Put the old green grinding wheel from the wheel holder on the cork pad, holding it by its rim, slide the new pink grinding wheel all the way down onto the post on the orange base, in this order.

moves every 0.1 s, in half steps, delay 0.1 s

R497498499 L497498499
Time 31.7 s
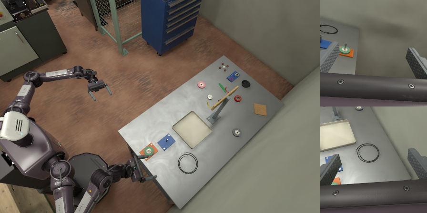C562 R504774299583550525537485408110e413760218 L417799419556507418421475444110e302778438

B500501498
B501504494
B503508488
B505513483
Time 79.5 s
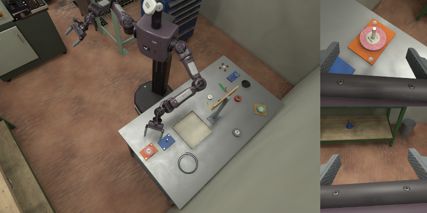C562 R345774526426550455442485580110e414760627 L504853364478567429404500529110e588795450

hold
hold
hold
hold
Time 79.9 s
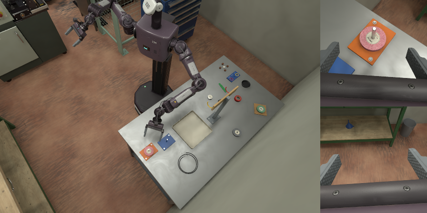C562 R345774526426550455442485580110e414760627 L504853364478567429404500529110e588795450

hold
hold
hold
hold
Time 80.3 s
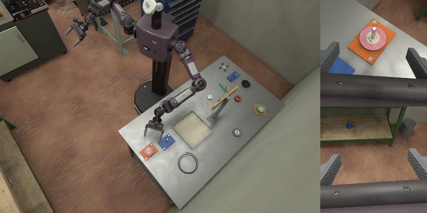C562 R345774526426550455442485580110e414760627 L504853364478567429404500529110e588795450

done
